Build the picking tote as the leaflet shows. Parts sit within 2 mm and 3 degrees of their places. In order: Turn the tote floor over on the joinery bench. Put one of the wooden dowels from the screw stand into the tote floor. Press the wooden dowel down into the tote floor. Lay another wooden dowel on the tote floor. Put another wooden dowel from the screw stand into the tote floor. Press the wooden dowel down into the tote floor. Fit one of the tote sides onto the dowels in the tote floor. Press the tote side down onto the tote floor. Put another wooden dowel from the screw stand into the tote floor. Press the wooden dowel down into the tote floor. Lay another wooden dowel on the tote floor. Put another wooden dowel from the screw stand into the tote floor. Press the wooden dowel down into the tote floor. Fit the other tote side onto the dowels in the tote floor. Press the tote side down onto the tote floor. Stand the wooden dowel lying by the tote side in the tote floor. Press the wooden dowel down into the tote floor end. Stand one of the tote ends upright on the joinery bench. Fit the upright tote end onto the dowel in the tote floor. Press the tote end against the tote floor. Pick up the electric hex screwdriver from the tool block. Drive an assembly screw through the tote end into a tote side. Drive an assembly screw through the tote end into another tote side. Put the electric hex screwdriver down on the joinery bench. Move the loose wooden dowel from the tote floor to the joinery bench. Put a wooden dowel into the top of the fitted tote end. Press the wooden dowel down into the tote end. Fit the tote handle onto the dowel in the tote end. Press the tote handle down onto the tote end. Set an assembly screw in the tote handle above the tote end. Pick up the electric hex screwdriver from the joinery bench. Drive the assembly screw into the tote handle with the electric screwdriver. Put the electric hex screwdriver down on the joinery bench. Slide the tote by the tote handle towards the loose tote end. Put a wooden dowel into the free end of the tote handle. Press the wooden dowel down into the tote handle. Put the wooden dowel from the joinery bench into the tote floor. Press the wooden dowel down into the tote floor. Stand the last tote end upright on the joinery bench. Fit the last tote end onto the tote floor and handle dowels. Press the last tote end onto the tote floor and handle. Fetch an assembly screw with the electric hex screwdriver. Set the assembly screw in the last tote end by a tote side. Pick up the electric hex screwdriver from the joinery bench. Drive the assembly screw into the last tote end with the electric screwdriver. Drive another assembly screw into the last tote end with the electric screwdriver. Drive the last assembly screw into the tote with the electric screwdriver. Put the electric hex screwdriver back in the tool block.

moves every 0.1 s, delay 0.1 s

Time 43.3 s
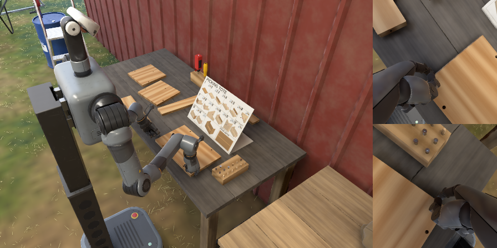C541 R500805516463573557545568442000t536577594i529609621m506540565r487538559e451738432 L457805570564557449516425436000t535422594i529391620m506459565r487463560e347724578

R470500537 L489499519496504497500
R469500540 L487500521i497526506
R469500539505499503500 L487499520
R471500535505499503500i497468505e495502516 L489499515496503498500
R476500529e502500510 L492500510i498524505
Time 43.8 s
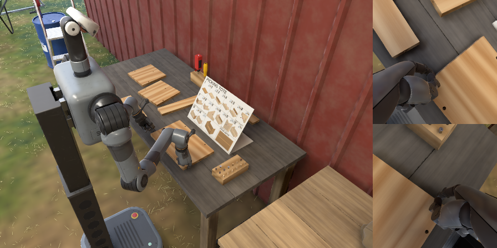C541 R489806529465574557545567441000t536577594i529610621m506540565r487538559e447740440 L447805584563557447515425436000t535422594i529392621m506459565r487463560e343715586

R486500517i497469505e504500502 L495500507497503497500
R494500506e502500496 L498500504i498523504
R497499503 L501499499i498523504
R497498504504499502500i497473503 L503498495497502498500
Ri498478502 Li498519503
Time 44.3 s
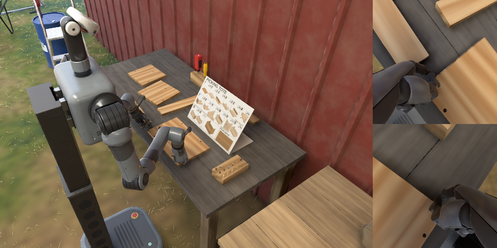C541 R485806533464573558544568442000t536577594i529601623m506540565r487538559e449740441 L442806591563556446513424436000t535422594i529397623m506459565r487463560e341710590

R495498506i498481502
Ri498483502 Li498517503
R497498504i499484502 L503498495i499515503
R499497501i499485502 L501498498i499514503
R501497499i499487502 L500498500i499513502
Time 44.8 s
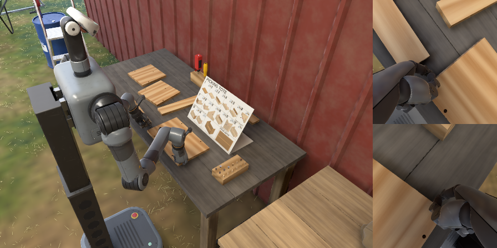C541 R486806532464572559544569443000t536577594i528599624m506540565r487538559e448740440 L442805592563556445513423437000t535422594i529398624m506459565r487463560e341709591

R502498497i499489502 L499498502i499510502
R502498496i499492501 L498498503i499507501
R502496495i500498501 L497496504
R503488495i500500499 L497488504i500501500
R503479495i501511498 L497479504i501494499
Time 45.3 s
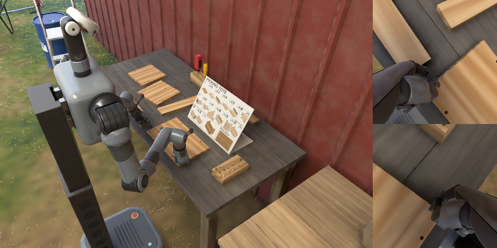C541 R487804530463571560544570444000t536577594i528592626m506540565r487538559e448740438 L441804594563554444511422438000t535422594i528407625m506459565r487463560e341706593

R502475496i502516496 L498475503i501488497e495477511
R501476497 L498476502i501489497e496478510
R501486499i501508497 L499486502i501490497
L499495501
R500499500i500502499
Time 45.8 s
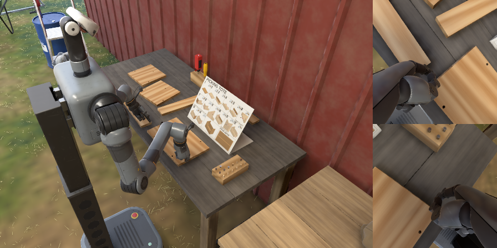C541 R488794529463571560544570444000t536577594i529609621m506540565r487538559e448740436 L440793595563554444511422438000t535422594i529392622m506459565r487463560e339697597

hold
R500500500
Rt499494508i500500501m500500501
Rt497472524i500498502m500501503r500500501
Rt490436531i500496503m500501505r500501504
Rt486425520i500496502m500503508r500501505
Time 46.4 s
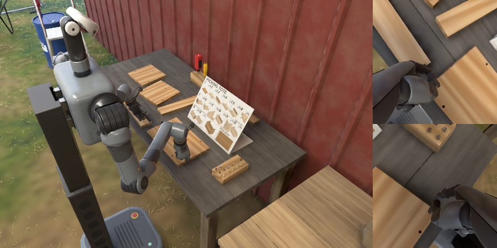C541 R488794529463571560544570444000t535569604i529610621m506540566r487538559e449740436 L440793595563554444511422438000t535422594i529391621m506459565r487463560e339697597

Rt485439504m500502506r500501504
Rt490466495i500498501m500502505r500502504
hold
hold
hold
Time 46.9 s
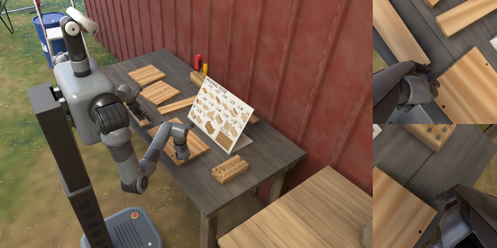C541 R488794529463571560544570444069t518489623i529606624m506543574r487540566e449740436 L440793595563554444511422438000t535422594i529391621m506459565r487463560e339697597

hold
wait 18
R508498496500493497500t500509502i500498501
R516495492500486493500t499515502i499492501
R519493490500483491500t499517501i499489501
R519494490500483492500t500512500i499488500e519492486
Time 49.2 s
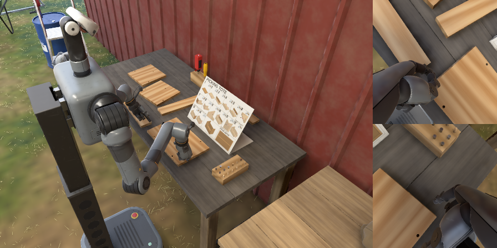C541 R491793527460573556553568449061t517495624i529601625m506543575r487540567e452739434 L439793595563554444511422438000t535422594i529391621m506459565r487463560e339697597

R518494490500484492500t500510500i499489500e519491486
R518493491500484491500t500512500i499489500
R518494491500484491500t500515500i499488500
R518494491500484492500t500512500i499489500
R518494490500484492500t500508500i499488500
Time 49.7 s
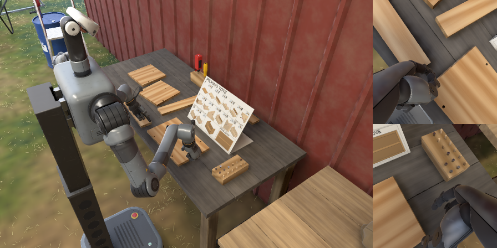C541 R501790521457580543576557470030t517516624i527582625m506543575r487540567e461734427 L440793595563554444511422438000t535422594i529391621m506459565r487463560e339697597

R518495490500484492500t500506500i499488500
R518496490500483492500t500508500i499488500
R518497491501483491500t500505499i499493499
R518498491501484491500t502523492i498477491m500500498r500500498
R517498490500484492500t500502500i500498500m500501500r500500501
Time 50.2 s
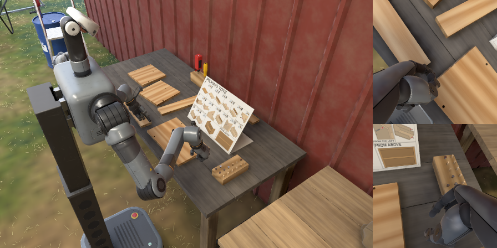C541 R511788516459586530590544497010t517528624i525565625m506543575r487540567e468729420 L440793595563554444511422438000t535422594i529391621m506459565r487463560e339697597

R517499490500484492500t501510497i499489497m500500499r500500499
R517500491500484491500t499491503i501509504m500500501r500500501
R517501491500484491500
R517502490500484492500
R517502490500483492500e512486490
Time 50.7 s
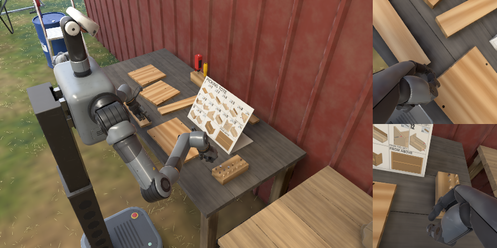C541 R521788510466592518592529526002t517533623i525559624m506544575r487540566e473723415 L440793595563554444511422438000t535422594i529391621m506459565r487463560e339697597

R517503490500483492500i500501500e511486491
R517504490500484491500e509487493
R517505490500484491500
R517506490501484492500
R517506490501484492500
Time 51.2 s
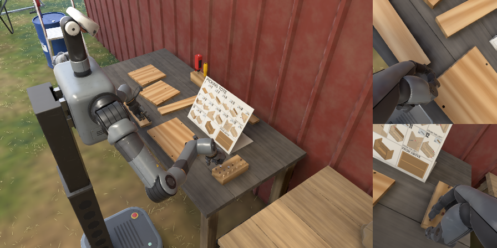C541 R531790505477597509583515554007t517530623i525562625m506544575r487540567e479715411 L440793595563554444511422438000t535422594i529391621m506459565r487463560e339697597

R517506490500484491500
R517507490500484491500
R517506490500484492500
R516507490500483492500
R516507490500483492500
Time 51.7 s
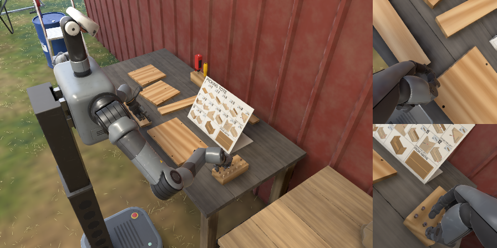C541 R541794499491599504564503577007t517530623i525562625m506544575r487540567e485709410 L440793595563554444511422438000t535422594i529391621m506459565r487463560e339697597

R516506490500485492500
R510503493500491495500
hold
L500500500
hold
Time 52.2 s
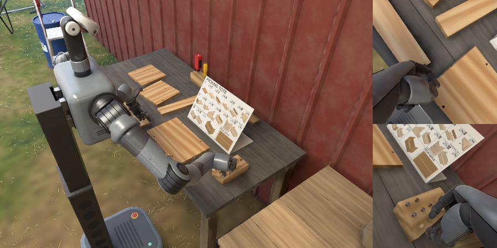C541 R547796495501600504546497589007t517530623i525562625m506544575r487540567e490703411 L440793595563554444511422438000t535422594i529391621m506459565r487463560e339697597

hold
hold
R498506501
R496512502
R496513501
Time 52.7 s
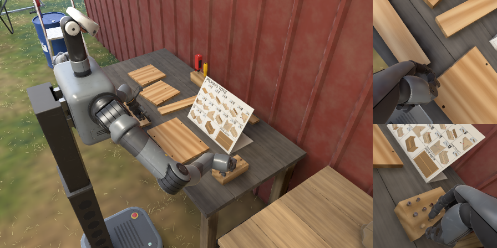C541 R547798495501600503546497589007t517530623i525562625m506544575r487540567e490704411 L440793595563554444511422438000t535422594i529391621m506459565r487463560e339697597

R498511501
R500510500
R500509500
hold
hold
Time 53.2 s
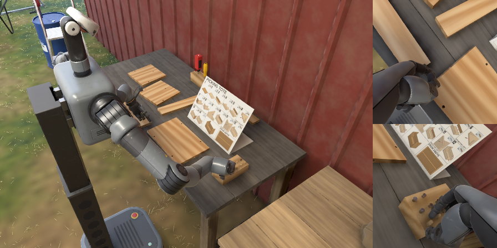C541 R546804496500600503546497589007t517530623i525562625m506544575r487540567e489707414 L440793595563554444511422438000t535422594i529391621m506459565r487463560e339697597

R500500500
Rt500503500i500497500
Rt500505500i499495500
hold
Rt500504500i499495500
Rt500504500i499495500
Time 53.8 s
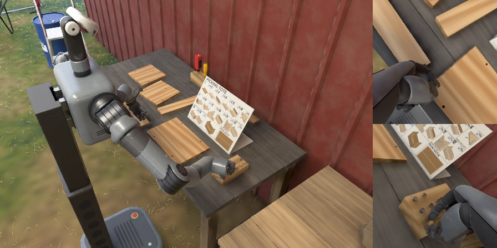C541 R546804496501600504546497589000t517534623i524558625m506544575r487540567e489707414 L440793595563554444511422438000t535422594i529391621m506459565r487463560e339697597

Rt500504500i499494500
Rt501501500i500497499
Rt501504498i500494497m500500498r500500498
Rt501506498i499493497m500500497r500500497
Rt501508498i499493498m500500497
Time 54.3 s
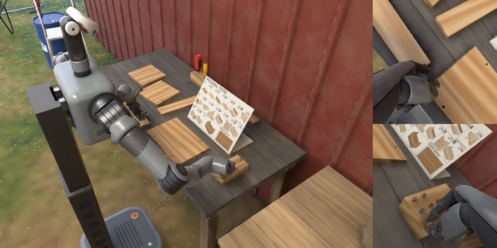C541 R546804496501600503546497589000t516536623i524554625m506544574r487540566e489707414 L440793595563554444511422438000t535422594i529391621m506459565r487463560e339697597

Rm500500497r500500497
Rm500500497r500500497
Ri499492497m500500497r500500497
hold
Rt502507498m500500497r500501497
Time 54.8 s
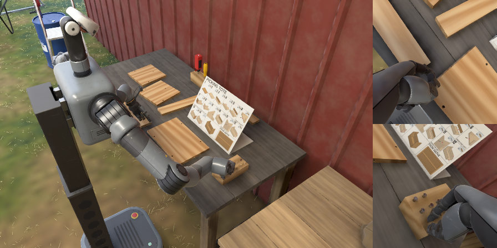C541 R546804496501600504546497589000t516537624i524554625m506544569r487540561e489707414 L440793595563554444511422438000t535422594i529391621m506459565r487463560e339697597

hold
R500499500
R500496500i499493497m500501498r500501499
R500492500
R500489500
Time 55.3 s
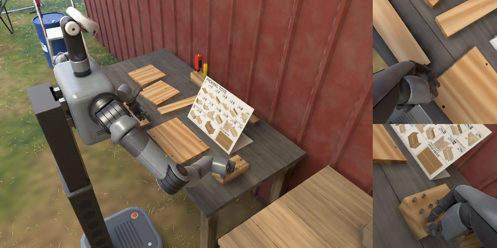C541 R546803496501600503546497589000t516537624i524554625m506544565r487542558e489707414 L440793595563554444511422438000t535422594i529391621m506459565r487463560e339697597

R500488500
R500486500
R500485500
R500490500
hold
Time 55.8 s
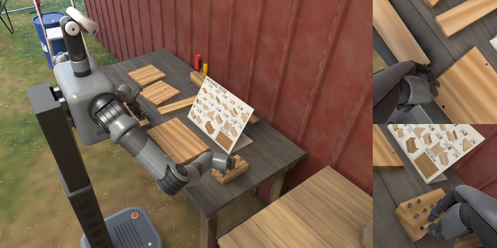C541 R546796496501600504546497589000t516537624i524554625m506545565r487542558e489704411 L440793595563554444511422438000t535422594i529391621m506459565r487463560e339697597

R500499500
hold
R498498502500499500500
R483491511500497500500
R467482522499495499500
R460478527499494499500
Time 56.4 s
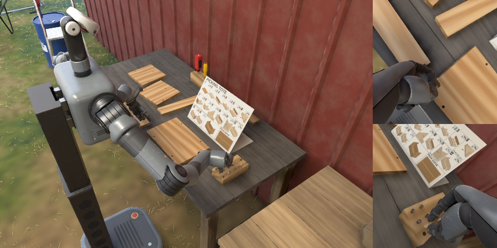C541 R541792499501600503543497590000t516537624i524554625m506545565r487542558e489703409 L440793595563554444511422438000t535422594i529391621m506459565r487463560e339697597

R459478527499494499500
R460482527499494499500t503507498
R461487526499495500500
R462493526499495500500
R462498526499494500500
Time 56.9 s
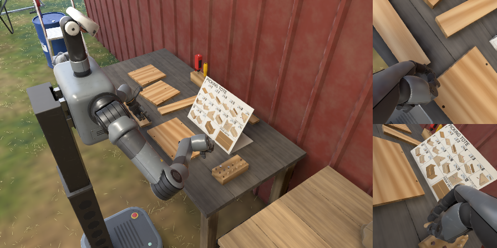C541 R519783513502600501534498594000t516537624i524554625m506545565r487542558e484707408 L440793595563554444511422438000t535422594i529391621m506459565r487463560e339697597

R461505526499494500500
R461511526499494499500
R461518526499494499500
R461523526499494499500
R462527525499494500500
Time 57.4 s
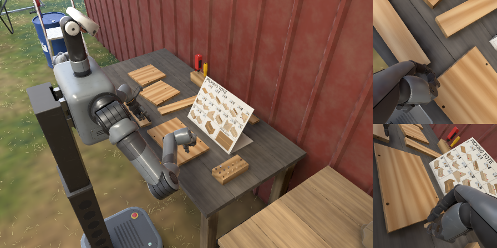C541 R498788527504600500523500597000t516537624i524554625m506545565r487542558e480719416 L440793595563554444511422438000t535422594i529391621m506459565r487463560e339697597

R463529525499495500500e487521524
R463529525499495499500
R465527523500495499500
R478517514500496500500
R493505504
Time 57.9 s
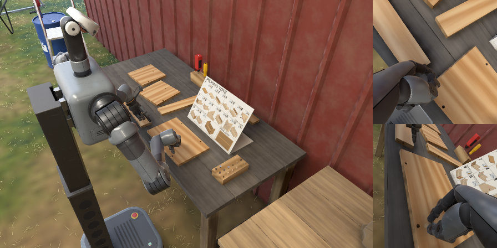C541 R478803540505600498513501599000t516537624i524554625m506545565r487542558e472730430 L440793595563554444511422438000t535422594i529391621m506459565r487463560e339697597

hold
hold
hold
hold
R500503498502500501500
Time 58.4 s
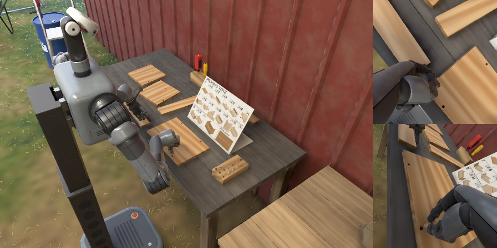C541 R478803540505600498513501599000t516537624i524554625m506545565r487542558e471731431 L440793595563554444511422438000t535422594i529391621m506459565r487463560e339697597

R500506496503500501500
R500505496
hold
R500503500
R500505501
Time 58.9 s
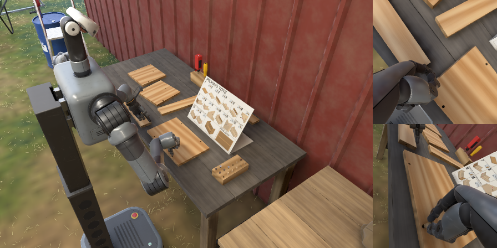C541 R478805539504600501513499599000t516537624i524554625m506545565r487542558e470731430 L440793595563554444511422438000t535422594i529391621m506459565r487463560e339697597

R499506501
R500506500
hold
hold
hold
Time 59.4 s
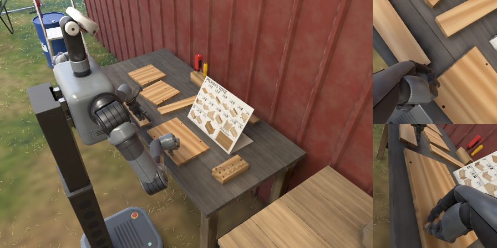C541 R478807540504600501513498599000t516537623i524554625m506545565r487542558e469732431 L440793595563554444511422438000t535422594i529391621m506459565r487463560e339697597

Rt502505498i499494498
Rt501502500i500498500
Rt500499500i500501500
Rt500499500i500501500
Rt500498500i500502500
Rt500497500i500502500
Rt500494500i500506499m500500502r500500501
Ri501507499m500499505r500499505
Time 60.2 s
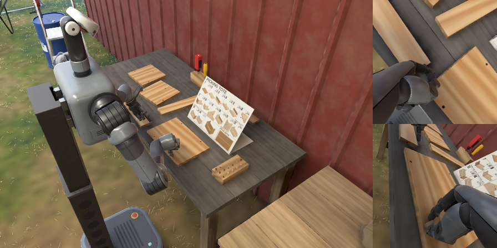C541 R478808540504600501513499599002t516534624i524558626m506545565r487542558e469732431 L440793595563554444511422438000t535422594i529391621m506459565r487463560e339697597

Rt501497500i501505500m500499507r500498506
Ri500502500m500500506r500499506
R500499500m500500505
R500494500r500500502
R500489501501500501500r500500502
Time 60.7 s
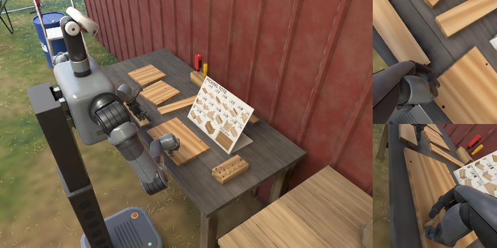C541 R478807539504600501513499599008t517530624i525563625m506544574r487541565e469732430 L440793595563554444511422438000t535422594i529391621m506459565r487463560e339697597

R499488505501498502500
R498491508501496503500
R499496509501495503500
R500500508501496502500
R500504505500498502500
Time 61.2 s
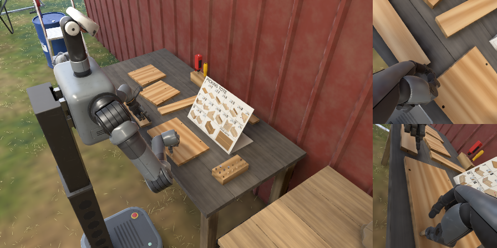C541 R477803543500600503507497600008t517530624i525563625m506544574r487541567e474730432 L440793595563554444511422438000t535422594i529391621m506459565r487463560e339697597

R499507501500499501500
R499509500
R499510499
R500512499
R500514499
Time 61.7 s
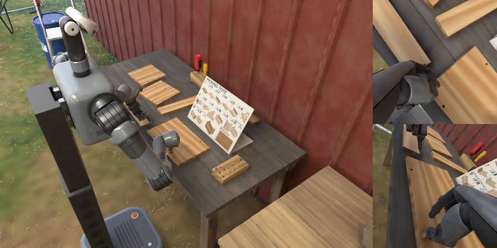C541 R477806544499600503505497600007t516530623i525563625m506544574r487541567e475730434 L439793595563554444511422438000t535422594i529391621m506459565r487463560e339697597

R500514499
R500513499
hold
R501512498
Rt502501501
hold
R501511499
R501503499t502501501
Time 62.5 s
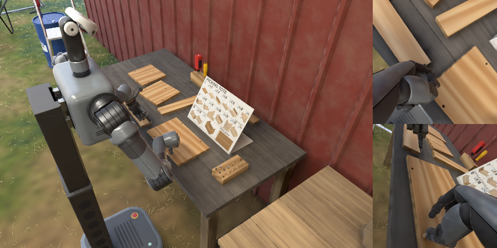C541 R477807544499600503505497600008t516529623i525563625m506544574r487541567e474730435 L439793595563554444511422438000t535422594i529391621m506459565r487463560e339697597

R501493498
R500481499t502500500
R500473500
R500482499t499499499
Rt499499500
